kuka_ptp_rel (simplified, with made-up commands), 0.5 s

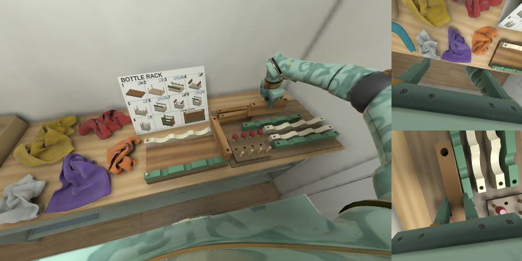R joints 89 49 -100 64 -133 97 79, 551 -479 148, -1 -29 -96, -100 1 1, 26. L joints 133 65 -110 83 155 -136 69, 450 457 419, 0 0 -100, 0 -100 0, 110. Torso joints 387. Base. Camera 123 -15 596, 59 -12 -80, -20 -98 0

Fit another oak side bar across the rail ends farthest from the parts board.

R: PTP_REL {A1 1.26, A2 0.52, A3 -0.29, A4 1.60, A5 -0.36, A6 1.32, A7 -0.34}
R: GRIP(0.0)
